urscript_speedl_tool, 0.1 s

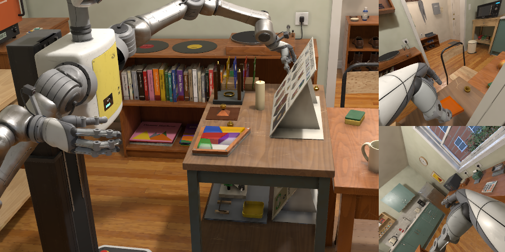R -213 483 1054, 92 10 37, 37 3 -93, 104, tips 9 -10 133, 25 112 135, 7 113 135, -11 113 131. L 419 724 2117, 33 92 -20, -49 -1 -87, 46, tips 12 -8 134, 16 -94 135, 7 -47 80, -11 -43 71. Base. Camera 827, -2 42 91, 100 5 0

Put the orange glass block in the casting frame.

speedl(in_tool([0.000, 0.000, 0.000, 0.00, 0.00, 0.00]), a=5) # right
rq_move(0) # right
set_thumb([0.000, 0.000, 0.000]) # right
set_index([0.000, 0.000, 0.000]) # right
set_middle([0.000, 0.000, 0.000]) # right
set_ring([0.000, 0.000, 0.000]) # right
speedl(in_tool([-0.047, 0.005, 0.121, 0.00, 0.00, 0.00]), a=5) # left
rq_move(141) # left
set_thumb([0.000, 0.000, 0.000]) # left
set_index([0.000, 0.000, 0.000]) # left
set_middle([0.000, 0.000, 0.000]) # left
set_ring([0.000, 0.000, 0.000]) # left
set_base([0.000, 0.000, 0.00])
